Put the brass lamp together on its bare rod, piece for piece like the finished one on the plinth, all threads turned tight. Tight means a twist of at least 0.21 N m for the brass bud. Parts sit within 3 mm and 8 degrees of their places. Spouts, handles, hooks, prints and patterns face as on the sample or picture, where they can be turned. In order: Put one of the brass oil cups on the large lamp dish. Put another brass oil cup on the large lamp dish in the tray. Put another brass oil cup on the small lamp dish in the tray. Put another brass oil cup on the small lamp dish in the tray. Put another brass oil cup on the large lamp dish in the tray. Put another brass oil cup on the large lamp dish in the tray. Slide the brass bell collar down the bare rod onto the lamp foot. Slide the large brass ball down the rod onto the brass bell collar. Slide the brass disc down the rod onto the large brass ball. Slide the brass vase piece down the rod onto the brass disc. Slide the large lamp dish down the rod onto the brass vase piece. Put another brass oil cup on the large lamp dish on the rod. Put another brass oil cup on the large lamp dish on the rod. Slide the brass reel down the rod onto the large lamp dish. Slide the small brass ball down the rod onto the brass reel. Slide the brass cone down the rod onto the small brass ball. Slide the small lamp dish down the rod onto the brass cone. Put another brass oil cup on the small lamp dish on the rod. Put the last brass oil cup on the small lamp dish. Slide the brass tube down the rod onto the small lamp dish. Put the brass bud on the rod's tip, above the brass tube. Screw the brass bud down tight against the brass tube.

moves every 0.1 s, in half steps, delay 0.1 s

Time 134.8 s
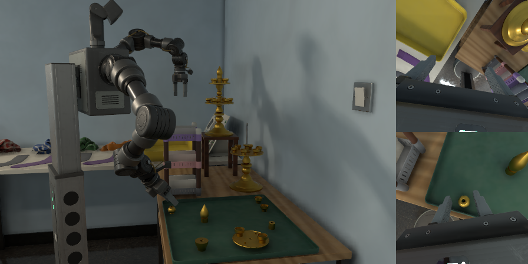C509 R472618574553576537557500418048e465529508 L472524757500600500551500414110e411442760

R501520502
R501542502
R501546502
R502536501
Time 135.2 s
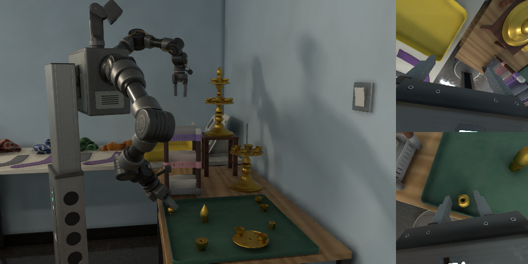C509 R473624574553576537557500418048e464532510 L472524757500600500551500414110e411442760

R500520500
hold
hold
R500500500500500500460
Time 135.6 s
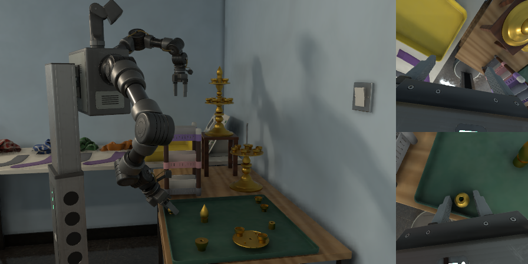C509 R473628574553576537557500418048e464535511 L472524757500600500551500414110e411442760

R500500500500500500460
R500500500500500500460
hold
R498500499500500500468
hold
